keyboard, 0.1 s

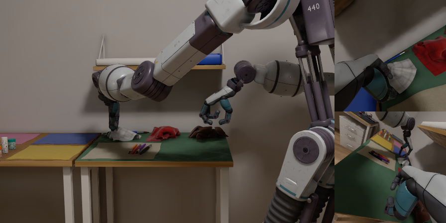R 200 348 2013, 0 100 1, -96 0 29, 11, tips 24 35 133, 26 81 136, 9 54 93. L -248 372 2165, 0 100 1, 1 1 -100, 34, tips 22 -31 153, 30 -85 154, 6 -85 154. Base. Camera 1202, 0 14 99, 100 1 0

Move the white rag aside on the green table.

L> d1 f3
